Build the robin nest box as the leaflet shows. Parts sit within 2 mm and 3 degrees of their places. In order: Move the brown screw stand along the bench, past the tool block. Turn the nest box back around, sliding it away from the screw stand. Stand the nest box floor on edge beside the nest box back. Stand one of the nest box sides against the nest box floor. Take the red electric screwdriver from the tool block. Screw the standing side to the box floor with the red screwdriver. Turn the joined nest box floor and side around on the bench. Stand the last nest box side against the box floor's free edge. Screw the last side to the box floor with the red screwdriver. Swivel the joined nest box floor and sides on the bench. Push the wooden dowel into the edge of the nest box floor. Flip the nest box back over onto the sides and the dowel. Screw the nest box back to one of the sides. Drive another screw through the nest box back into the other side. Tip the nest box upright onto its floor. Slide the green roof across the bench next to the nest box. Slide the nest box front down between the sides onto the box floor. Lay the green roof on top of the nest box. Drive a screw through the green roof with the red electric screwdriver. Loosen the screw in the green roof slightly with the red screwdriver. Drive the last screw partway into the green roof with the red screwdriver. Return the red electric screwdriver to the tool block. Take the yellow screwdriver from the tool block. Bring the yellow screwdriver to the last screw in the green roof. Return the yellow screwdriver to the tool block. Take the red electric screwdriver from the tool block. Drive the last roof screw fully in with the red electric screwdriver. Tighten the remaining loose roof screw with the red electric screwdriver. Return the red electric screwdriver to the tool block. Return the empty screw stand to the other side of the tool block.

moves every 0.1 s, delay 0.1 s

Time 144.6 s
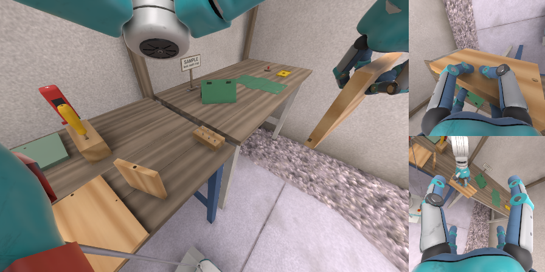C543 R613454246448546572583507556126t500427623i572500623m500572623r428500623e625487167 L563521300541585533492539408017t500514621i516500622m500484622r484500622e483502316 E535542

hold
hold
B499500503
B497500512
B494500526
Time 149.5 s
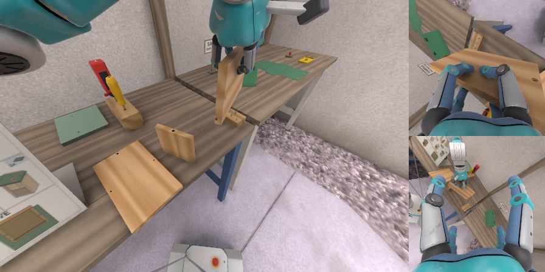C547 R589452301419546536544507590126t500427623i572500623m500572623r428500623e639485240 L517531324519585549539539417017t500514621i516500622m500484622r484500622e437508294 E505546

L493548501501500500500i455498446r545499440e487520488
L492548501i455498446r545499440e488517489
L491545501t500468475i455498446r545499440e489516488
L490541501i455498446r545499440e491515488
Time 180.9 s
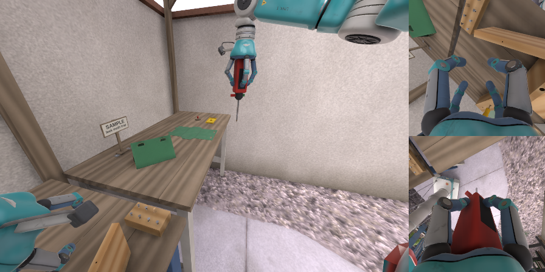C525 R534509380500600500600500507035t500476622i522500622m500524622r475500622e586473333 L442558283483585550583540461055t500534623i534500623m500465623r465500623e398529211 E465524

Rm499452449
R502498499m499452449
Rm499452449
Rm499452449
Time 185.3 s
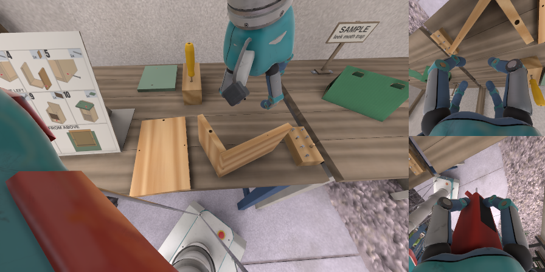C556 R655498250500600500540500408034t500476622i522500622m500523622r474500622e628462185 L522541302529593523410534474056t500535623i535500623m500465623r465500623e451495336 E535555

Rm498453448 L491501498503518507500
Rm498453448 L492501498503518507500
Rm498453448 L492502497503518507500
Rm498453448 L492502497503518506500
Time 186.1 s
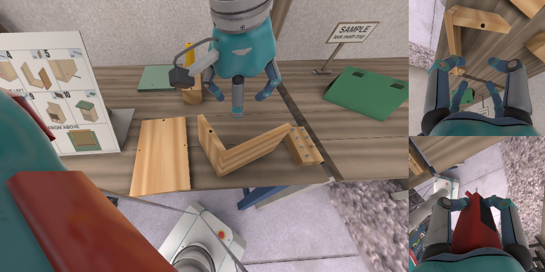C556 R655498250500600500540500408034t500476622i522500622m500523622r474500622e628462185 L516544301522596517406516528056t500535623i535500623m500465623r465500623e449488339 E535555

Rm498453448 L493503497502518506500
Rm498453448 L493503497502519506500
Rm498453448 L493504497501519505500
Rm498453448 L493504498501518505500
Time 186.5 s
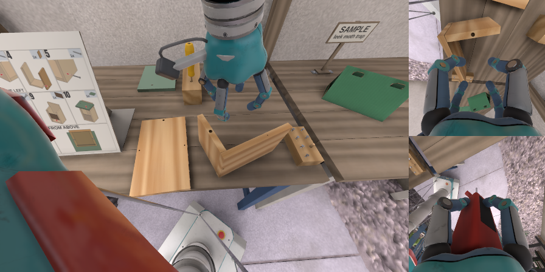C556 R655498250500600500540500408034t500476622i522500622m500523622r474500622e628462185 L513546300518597514416508554056t500535623i535500623m500465623r465500623e449484340 E535555

Rm498453448 L493504499501518505500
Rm498453448 L494504498501519505500
Rm498453448 L494505498501519505500
Rm498453448r551500450 L494505498501519505500
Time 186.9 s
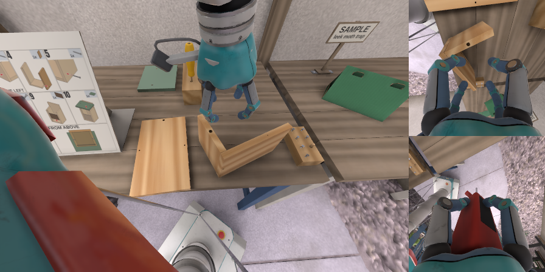C556 R655498250500600500540500408034t500476622i522500622m500523622r474500622e628462185 L511548299515598511432502573056t500535623i535500623m500465623r465500623e449482340 E535555

Rm498453448 L494505498500519504500
Rm498453448 L495505498500518504500
Rm498453448 L495505498500518504500
Rm498453448 L495505498500519504500
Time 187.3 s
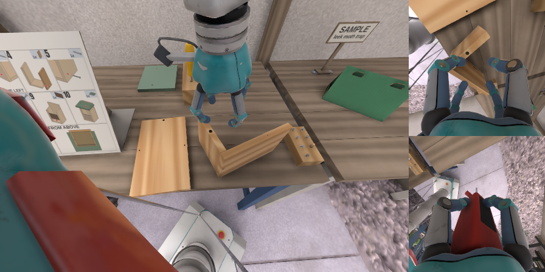C556 R655498250500600500540500408034t500476622i522500622m500523622r474500622e628462185 L509551299510599508457497590056t500535623i535500623m500465623r465500623e450480341 E535555

Rm498453448 L495506498500519504500
Rm498453448 L495506498500519504500
Rm498453448 L495506498499519504500
Rm498453448 L496506498499519504500
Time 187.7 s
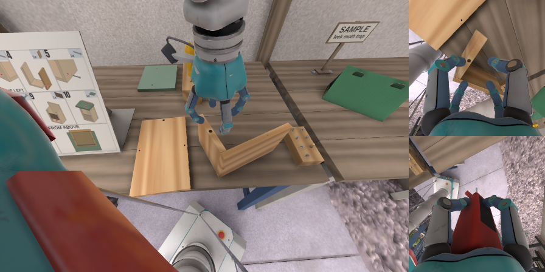C556 R655498250500600500540500408034t500476622i522500622m500523622r474500622e628462185 L507554298506600505485496599056t500535623i535500623m500465623r465500623e451479341 E535555

Rm498453449 L496506499499519503500
Rm498453449 L497506499499519503500
Rm498453449 L497507499499519503500
Rm498453449 L497506498499518503500
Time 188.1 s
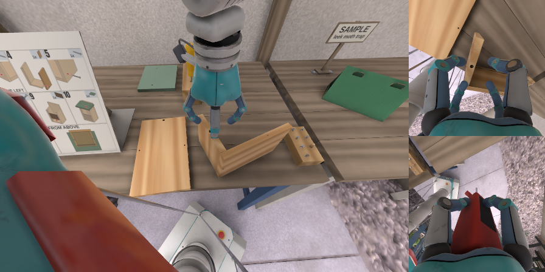C556 R655498250500600500540500408034t500476622i522500622m500523622r474500622e628462185 L505557298502600502514498599056t500535623i535500623m500465623r465500623e452478341 E535555

Rm498453449 L497505499499516502500
Rm498453449 L498504499499512502500
Rm498453449 L499502499499508501500
Rm498453449 L499500499
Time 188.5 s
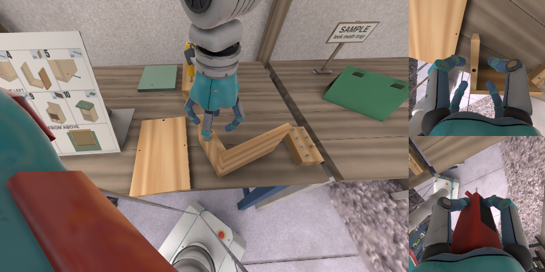C556 R655498250500600500540500408034t500476622i522500622m500523622r474500622e628462185 L505560298500600500532500595056t500535623i535500623m500465623r465500623e454478340 E535555

Rm498453449 L499499500500501500500
Rm498453449
Rm498453449
Rm498453449 L499499499500500500500
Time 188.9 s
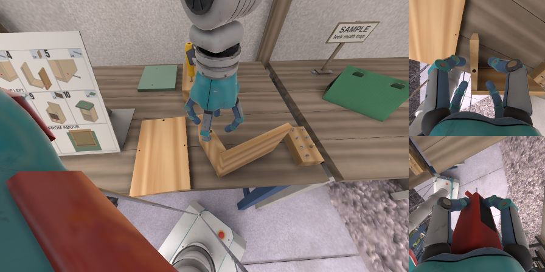C556 R655498250500600500540500408034t500476622i522500622m500523622r474500622e628462185 L505560298500600500533500594056t500535623i535500623m500465623r465500623e453477340 E535555

R496499501m498453449
R491501504500499500500m498453449
R484504509500498500500i454500450m498453449
R476508515500497500500m498453449
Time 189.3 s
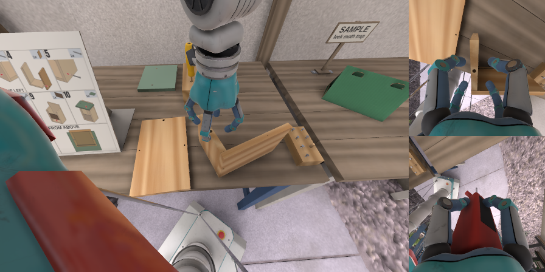C556 R652499253500600500541500409034t500476622i522500622m500523622r474500622e628462186 L505560298500600500533500594056t500535623i535500623m500465623r465500623e453478341 E535555

R468512520500495500500m498453449
R462515524500495500500m498453449
R459516527501495500500m498453449
R458517528501494500500m498453449
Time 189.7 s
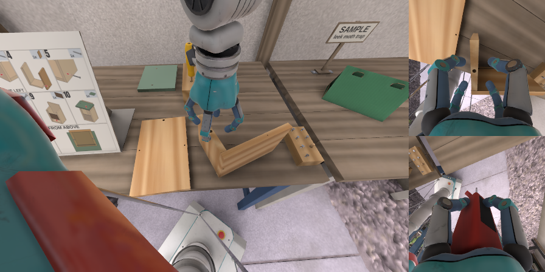C556 R637506263500600500548500412034t500476622i522500622m500523622r474500622e627467193 L505560298500600500533500594056t500535623i535500623m500465623r465500623e453478340 E535555

R458517527500494500500m498453449
R458517527500494500500m498453449
R458516527501494500500m498453449
R458516527501494500500m498453449
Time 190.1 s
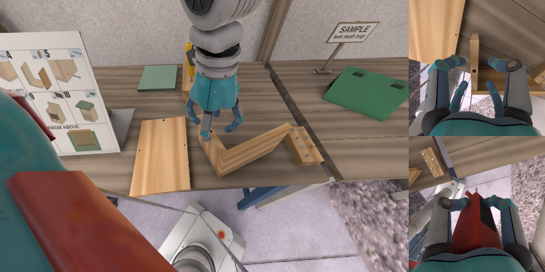C556 R620515276501600501556500417034t500476622i522500622m500523622r474500622e625473204 L505560298500600500533500594056t500535623i535500623m500465623r465500623e453478340 E535555

R459516527500495501500m498453449
R459517528500495500500m498453449
R458517528501494500500m498453449
R458517527501494500500m498453449
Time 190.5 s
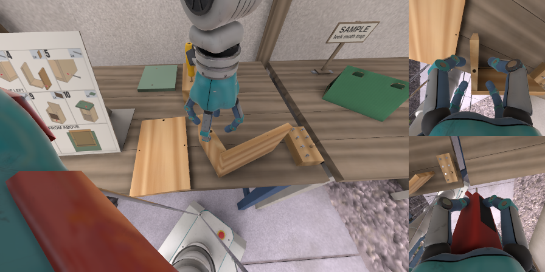C556 R602523288500600501562501422034t500476622i522500622m500523622r474500622e619478218 L505560298500600500533500594056t500535623i535500623m500465623r465500623e453478340 E535555

R459516527501495500500m498453449
R459517527500495500500m498453449
R458517527500494500500m498453449
R458516527501494500500m498453449
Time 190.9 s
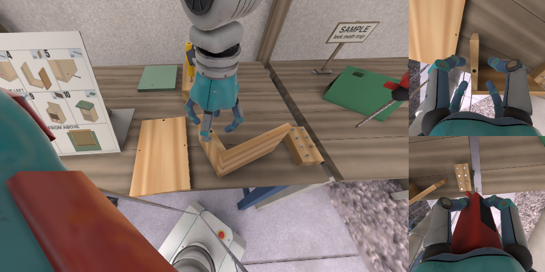C556 R585531301500600501569501427034t500476622i522500622m500523622r474500622e608482232 L505560298500600500533500594056t500535623i535500623m500465623r465500623e453478340 E535555

R462514525501495500500m498453448e471510525
R467512521501496500500t499539470m498453448
R475509516501496500500t499539470m498453448
R483505511t499539470m498453448r551500449
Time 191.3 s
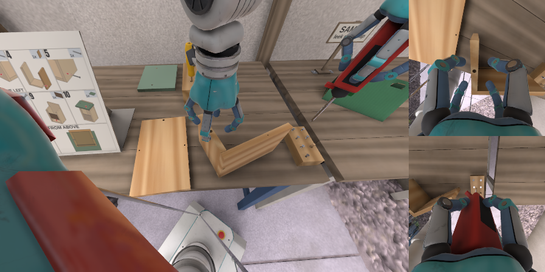C556 R571538311500600502573501432034t500476622i522500622m500523622r474500622e597485242 L505560298500600500533500594056t500535623i535500623m500465623r465500623e454477340 E535555

R491502505500499500500t499539470m498453448
Rt499539470m498453448
Rt499539470m498453448
R499497499t499539470m498453448
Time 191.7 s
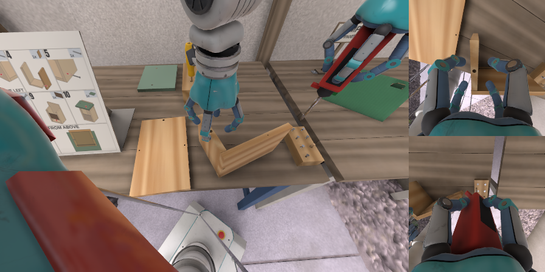C556 R569539312500600501574501433034t500476622i522500622m500523622r474500622e595485244 L505560298500600500533500594056t500535623i535500623m500465623r465500623e453477340 E535555

Rt499539470m498453448
R500500499t499539470m498453448
R501503499t499539470m498453448
R502508500500500501500t499539470m498453448
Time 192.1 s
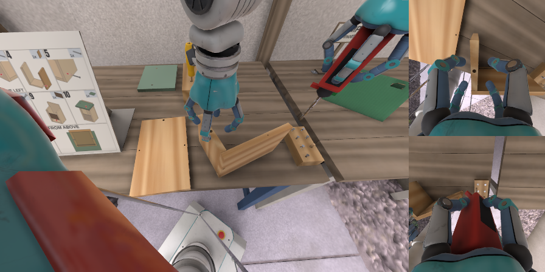C556 R569540312500600502574501433034t500476622i522500622m500523622r474500622e595485243 L505560298500600500533500594056t500535623i535500623m500465623r465500623e453477340 E535555

R502513501t499539470m498453448
R503514500t499539470m498453448
R502513500t499539470m498453448
R501509500t499539470m498453448
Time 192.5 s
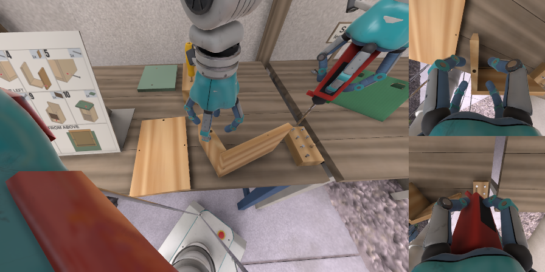C556 R570546313499600501574502433034t500476622i522500622m500523622r474500622e593488243 L505560298500600500533500594056t500535623i535500623m500465623r465500623e453477340 E535555

R500504499t499539470m498453448
R499500499t499539470m498453448
Rt499539470m498453448
Rt499539470m498453448
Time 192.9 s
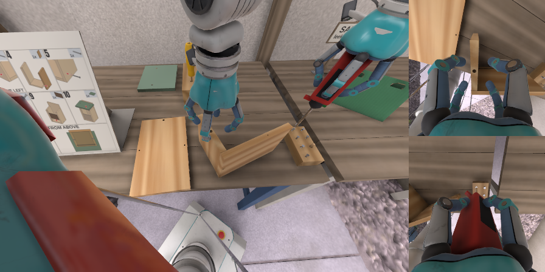C556 R570548313499600501574502433034t500476622i522500622m500523622r474500622e593489243 L505560298500600500533500594056t500535623i535500623m500465623r465500623e453477340 E535555

Rt499539470m498453448
Rt499539470m498453448
R500498499t499539470m498453448
R500500499t499539470m498453448
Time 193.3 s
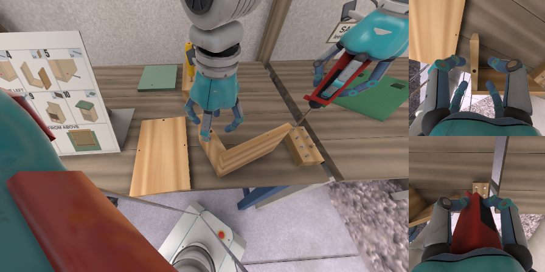C556 R570548313499600501574502433034t500476622i522500622m500523622r474500622e593489243 L505560298500600500533500594056t500535623i535500623m500465623r465500623e453477340 E535555

R500501499t499539470m498453448
R499501499t499539470m498453448
R499501499t499539470m498453448
R499497499t499539470m498453448
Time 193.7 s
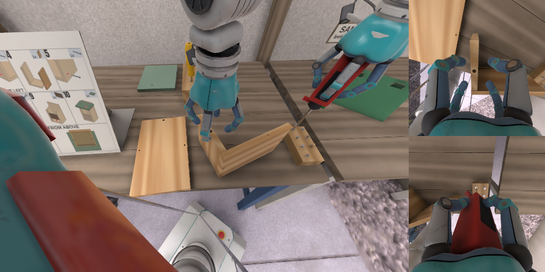C556 R570549313499600501574502433034t500476622i522500622m500523622r474500622e593489243 L505560298500600500533500594056t500535623i535500623m500465623r465500623e453477341 E535555

Rt499539470m498453448
R500497500t499539470m498453448
Rt499539470m498453448
Rt499539470m498453448
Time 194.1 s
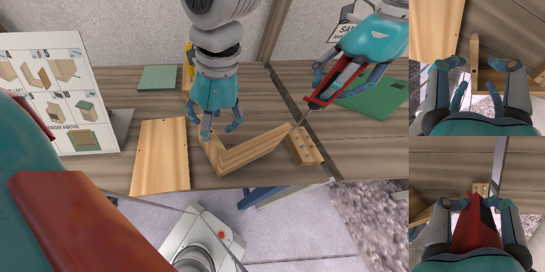C556 R570549313499600501574502433034t500476622i522500622m500523622r474500622e593489243 L505560298500600500533500594056t500535623i535500623m500465623r465500623e453477340 E535555

Rt499539470m498453448
R499497499t499539470m498453448
R499498499500493500500t499539470m498453448
R499499499500486500500t499539470m497453448
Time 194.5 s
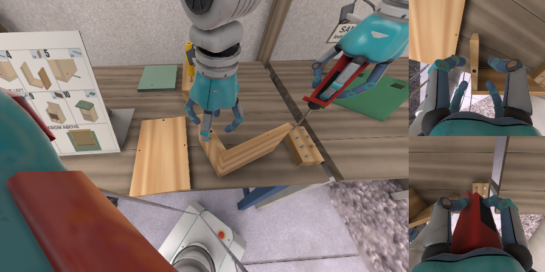C556 R570549313499600501577502436034t500476622i522500622m500523622r474500622e593489243 L505560298500600500533500594056t500535623i535500623m500465623r465500623e453477340 E535555

R499500499500482500500t499539470m497453448
R499500499500481500500t499539470m497453448
R499501500500480500500t499539470m497453448
R498500498501480499500t499539470m497453448
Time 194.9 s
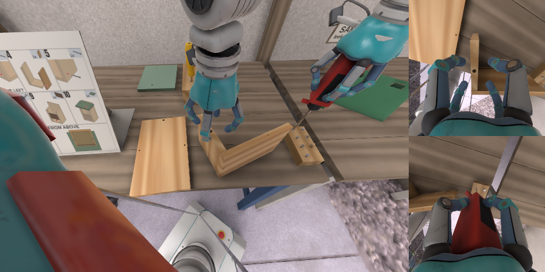C556 R570550313498600501591502459034t500476622i522500622m500523622r474500622e593488244 L505560298500600500533500594056t500535623i535500623m500465623r465500623e453477341 E535555

R498500498501481499500t499539470m497453448
R500501499500481500500t499539470m497453448
R500500499500481500500t499539470m497453448
R499500499500481499500t499539470m497453448
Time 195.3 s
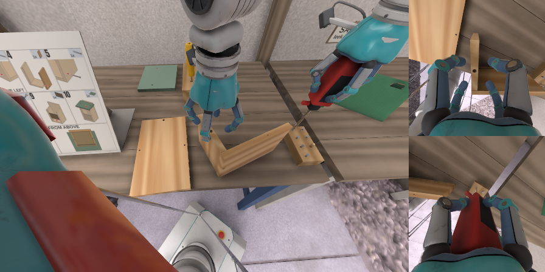C556 R570550313499600501599502487034t500476622i522500622m500523622r474500622e593487244 L505560298500600500533500594056t500535623i535500623m500465623r465500623e454477341 E535555

R499500499500481499500t499539470m497453448
R500500499500480500500t499539470m497453449
R500500499500480500500t499539470m497453448
R500500499500482500500t499539470m497453448
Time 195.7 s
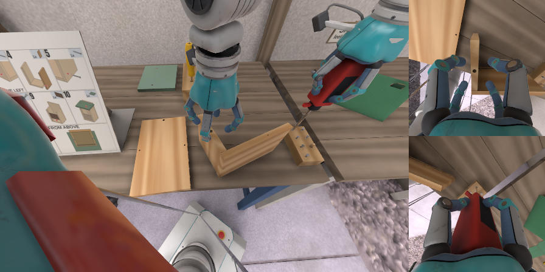C556 R570550313499600501599501513034t500476622i522500622m500523622r474500622e593487244 L505560298500600500533500594056t500535623i535500623m500465623r465500623e454478341 E535555

R499500499500488499500t499539470m497453448
Rt499539470m497453448
R500500499500499500500t499539470m497453448
Rt499539470m497453448
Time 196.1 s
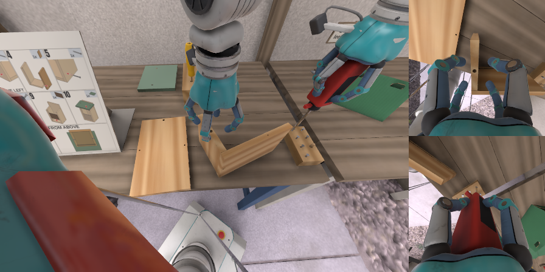C556 R570550313499600501596501528034t500476622i522500622m500523622r474500622e593486244 L505560298500600500533500594056t500535623i535500623m500465623r465500623e454477341 E535555

Rt499539470m497453448
Rt499539470m497453448
Rt499539470m497453448
R500499499t499539470m497453448
